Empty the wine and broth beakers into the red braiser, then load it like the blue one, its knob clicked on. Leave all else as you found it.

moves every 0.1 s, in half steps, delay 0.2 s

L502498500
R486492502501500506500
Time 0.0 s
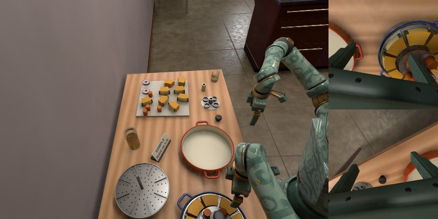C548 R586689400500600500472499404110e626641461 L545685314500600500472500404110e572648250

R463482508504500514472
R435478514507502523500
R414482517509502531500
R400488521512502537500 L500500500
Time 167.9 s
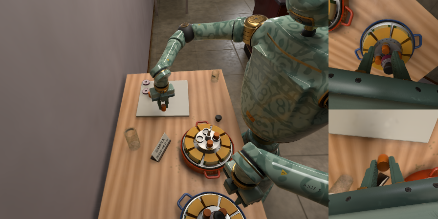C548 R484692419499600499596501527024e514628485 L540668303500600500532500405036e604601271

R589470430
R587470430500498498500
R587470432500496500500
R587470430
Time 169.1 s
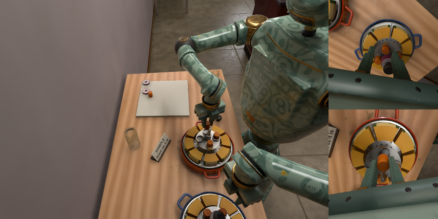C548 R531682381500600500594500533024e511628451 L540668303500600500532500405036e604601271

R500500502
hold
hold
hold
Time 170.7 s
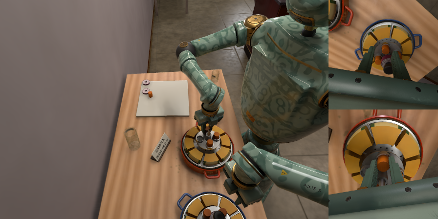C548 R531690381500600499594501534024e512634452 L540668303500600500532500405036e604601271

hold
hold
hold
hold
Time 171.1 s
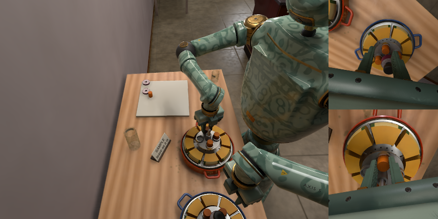C548 R531690381500600499594501534024e512634452 L540668303500600500532500405036e604601271

R502498500500500500512
R502496500
R502494500
R500492500
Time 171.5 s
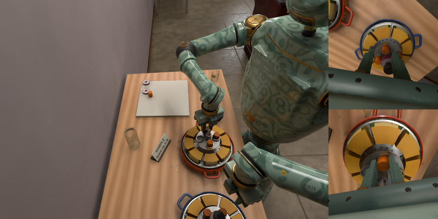C548 R531690381500600499594501534028e512634452 L540668303500600500532500405036e604601271

R500476502
R499458504
R488456516500496500500
R474466532500492500504
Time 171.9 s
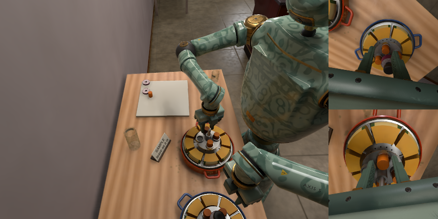C548 R531688381500600499594501534036e512632452 L540668303500600500532500405036e604601271

R454482555500486500500
R440496574502482500500
R433508583502482500500
R433512583500482500500
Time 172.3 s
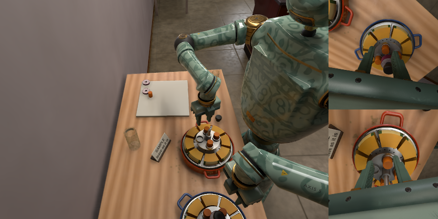C548 R524681390500600498591501541040e510626464 L540668303500600500532500405036e604601271

R431514583500482500500
R431514583502482500500
R431514581502482500500
R433516581500482502500
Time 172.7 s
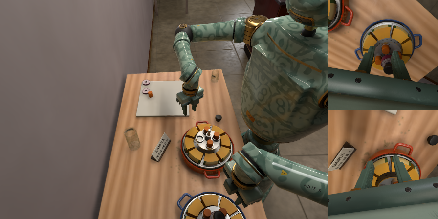C548 R512683405500600498586501551040e512625478 L540668303500600500532500405036e604601271

R433518583500480502500
R433518583500480500500
R431518583500482500500
R431518581500482502500
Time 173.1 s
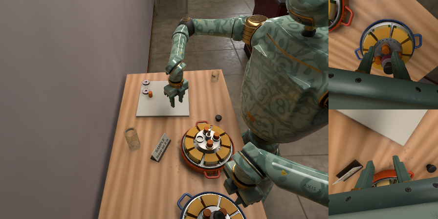C548 R495687425500600499577501564040e518623495 L540668303500600500532500405036e604601271

R433518581502482502500
R433518581502482502500
R433520583500480500500
R433522581500480500500
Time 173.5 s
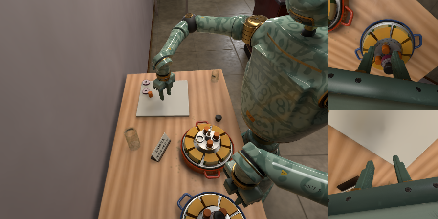C548 R483690440500600499569501572040e521623501 L540668303500600500532500405036e604601271

R433524581500482502500
R437526576500482502500
R449526562500484502500
R462524544500488502500
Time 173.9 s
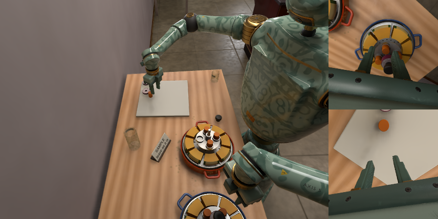C548 R468695457500600499558501581040e522624503 L540668303500600500532500405036e604601271

R481514523
hold
hold
R500498498
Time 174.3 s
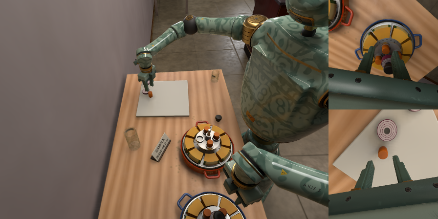C548 R460700467500600499551501586040e522626502 L540668303500600500532500405036e604601271

hold
hold
hold
hold
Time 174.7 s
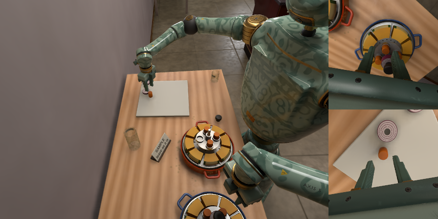C548 R460700467499600499551501586040e522626502 L540668303500600500532500405036e604601271

R502500500
hold
R502500500
hold
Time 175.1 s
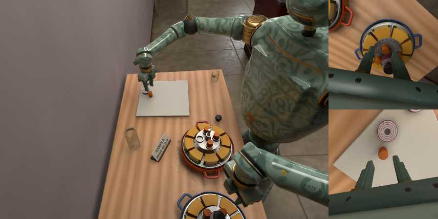C548 R460700467499600499551501586040e522626502 L540668303500600500532500405036e604601271

hold
R500520502500498500497
R498540502
R498550502500500500497
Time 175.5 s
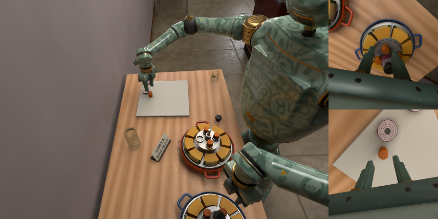C548 R460700467499600499551501586040e522626502 L540668303500600500532500405036e604601271

R498546502
R500532502500500500497
R502518500
R502508500500500500497
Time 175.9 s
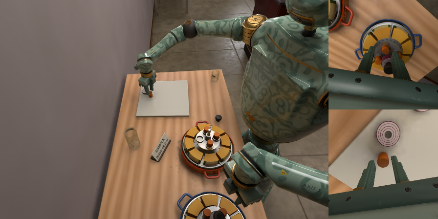C548 R460710467500600499551501586034e521631499 L540668303500600500532500405036e604601271

hold
R500498500500500502497
hold
R500498502500500500497
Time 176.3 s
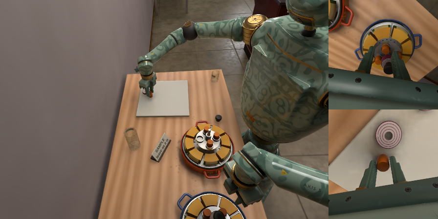C548 R460712467500600499551501586028e521632498 L540668303500600500532500405036e604601271

hold
R500500500500500500497
R502496500
R502476500
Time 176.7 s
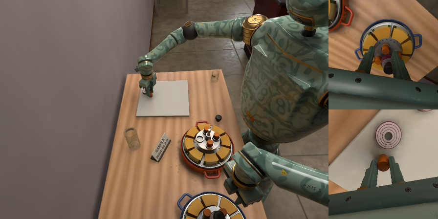C548 R460712468499600499551501586024e521632499 L540668303500600500532500405036e604601271

R503454495
R515446478
R532450455
R547458432
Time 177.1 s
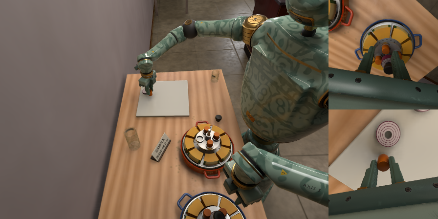C548 R460707467499600499551501586024e521630500 L540668303500600500532500405036e604601271

R555462419e493478495
R558466413
R559470410500498498500
R561472410
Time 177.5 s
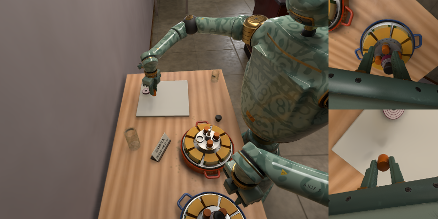C548 R468698454499600499551501586024e521625502 L540668303500600500532500405036e604601271

R559472410
R561474410
R561474410
R561474410
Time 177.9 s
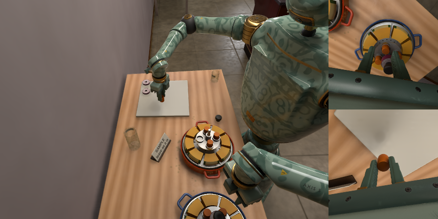C548 R481692436499600499550501587024e518623497 L540668303500600500532500405036e604601271

R559474410
R559474410
R559474410
R561476410500498500500
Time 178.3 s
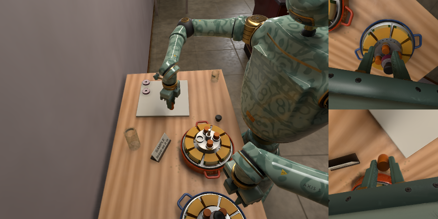C548 R495686414500600499550501587024e513622482 L540668303500600500532500405036e604601271

R561476410
R562476412
R559478410
R559482410
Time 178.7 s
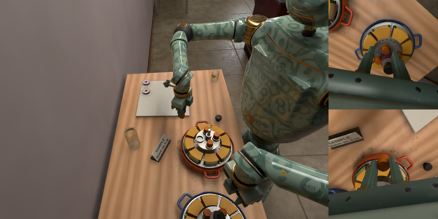C548 R506682397500600500549500587024e510621470 L540668303500600500532500405036e604601271

R558488415
R547502432
R533518453
R517534477
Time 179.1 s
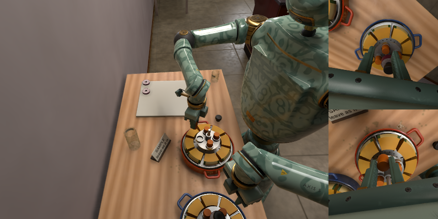C548 R518678379500600500549500587024e510620451 L540668303500600500532500405036e604601271

R505540493
R500528502
R500510502
hold
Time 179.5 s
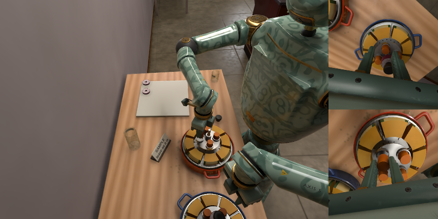C548 R523685372500600500549500587024e512625444 L540668303500600500532500405036e604601271

hold
hold
hold
hold
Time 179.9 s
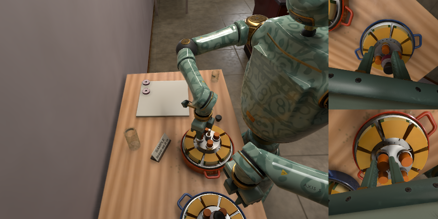C548 R523686372500600500549500587024e512626444 L540668303500600500532500405036e604601271

R500498502
hold
hold
hold
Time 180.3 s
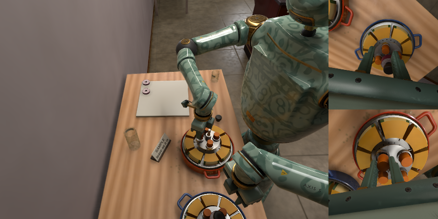C548 R523686372500600500549500587024e512625444 L540668303500600500532500405036e604601271

R500502500
R502506500
R502510500498500500500
R502510500
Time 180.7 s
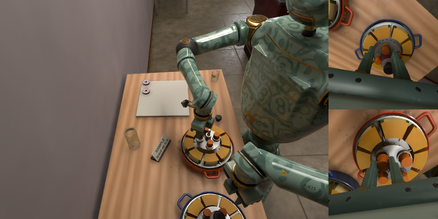C548 R523686372500600499549500587024e512626444 L540668303500600500532500405036e604601271

R500510500
R500510500
R500510500
R502510500
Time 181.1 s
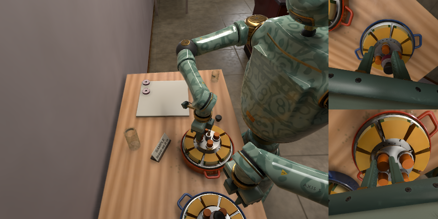C548 R523688372500600499549501587024e512627444 L540668303500600500532500405036e604601271

R502508500
hold
R500500500
hold
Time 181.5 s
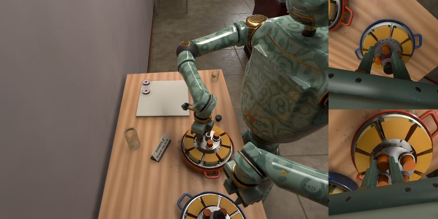C548 R523690372500600499549501587024e512628444 L540668303500600500532500405036e604601271

hold
hold
hold
hold
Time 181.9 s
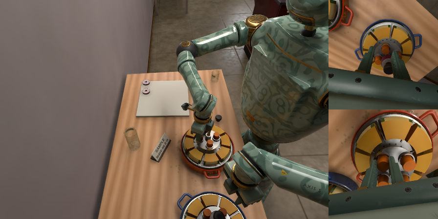C548 R523690372500600499549501587024e512628444 L540668303500600500532500405036e604601271

R500498502500500500512
R500496502
R500494500
R500492500
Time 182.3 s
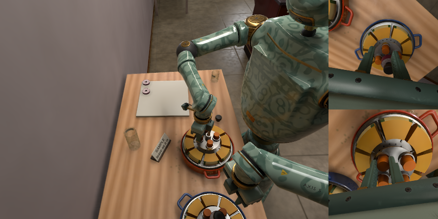C548 R523690372500600499549501587035e512628444 L540668303500600500532500405036e604601271

R502474500
R499458504
R489458520
R476470540
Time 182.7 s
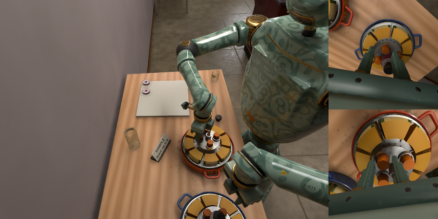C548 R523687372500600499549501587036e512627444 L540668303500600500532500405036e604601271

R457486563
R445500581500500498526
R441510592
R439516594
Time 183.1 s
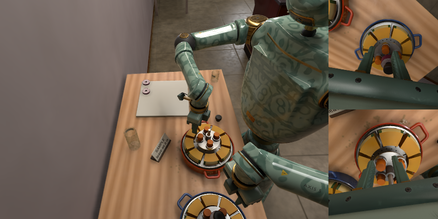C548 R518681380500600499549501587036e510622453 L540668303500600500532500405036e604601271

R439518592
R439518592
R441518592
R439520592
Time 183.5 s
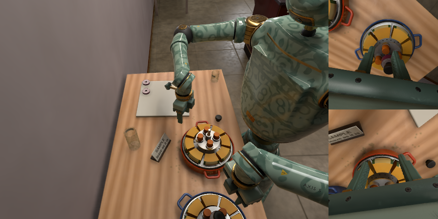C548 R503684401501600498549501587062e511622476 L540668303500600500532500405036e604601271

R439520590
R439520592502502502500
R441522592
R441522592
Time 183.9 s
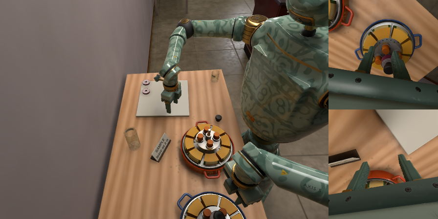C548 R492688418501600498549501587062e514623487 L540668303500600500532500405036e604601271

R439522590
R439522590
R439522590
R441522590
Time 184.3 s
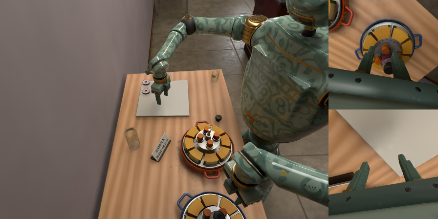C548 R477693440500600499550501587062e520624499 L540668303500600500532500405036e604601271

R441524590
R441526590
R441526590
R442528585
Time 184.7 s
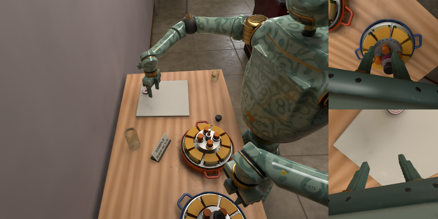C548 R466698457500600499550501587062e521625501 L540668303500600500532500405036e604601271

R452528570500502502500
R465526550
R482516527
hold
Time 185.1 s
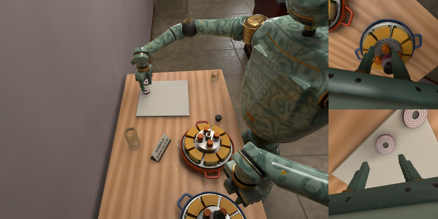C548 R454704474500600499550501586062e520629498 L540668303500600500532500405036e604601271

hold
hold
hold
hold
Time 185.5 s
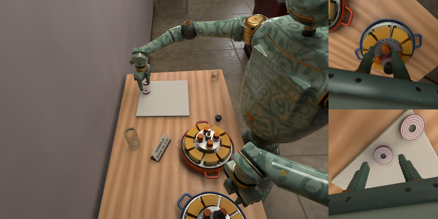C548 R452706478500600499551501586062e519630496 L540668303500600500532500405036e604601271

R500514500500500500497
R498530500500500500496
R498538500
R500534500500500500497
